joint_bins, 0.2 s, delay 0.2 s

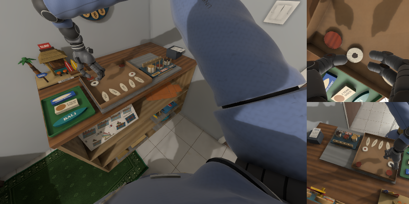R joints 119 -4 -112 80 -72 32 -69, 764 224 66, 0 0 -100, -45 -89 0, 48, tips 0 -35 158, 15 34 160, -15 35 160. Torso joints 460. Base. Camera 133 -18 454, 65 -15 -74, -23 -97 0

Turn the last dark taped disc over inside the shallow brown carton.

128 128 128 128 128 128 128 80 128 128 128 128 128 128 128 128 128 128 128 128 128
